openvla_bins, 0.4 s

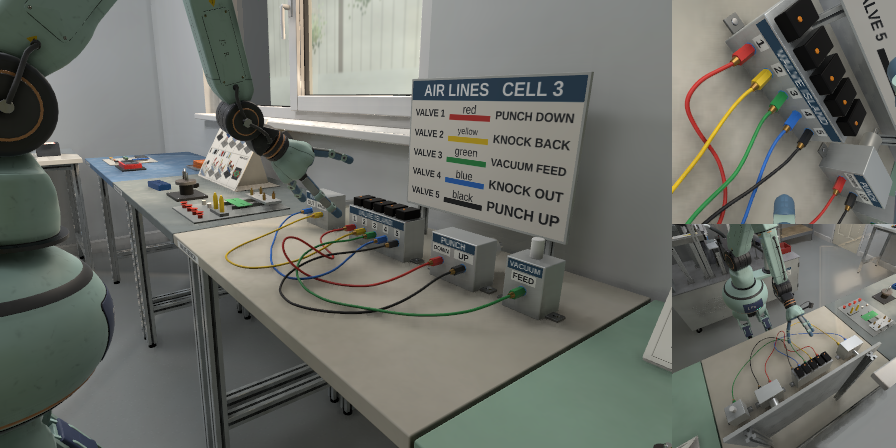R -17 -77 979, 64 47 61, 74 -19 -64, 142, tips 0 -83 146, 68 39 149, -70 41 147. Base. Camera 349, 0 -96 -28

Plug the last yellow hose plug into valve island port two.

95 102 96 128 128 128 255 128 131 129 128 128 128 129 127 129 128 128 128
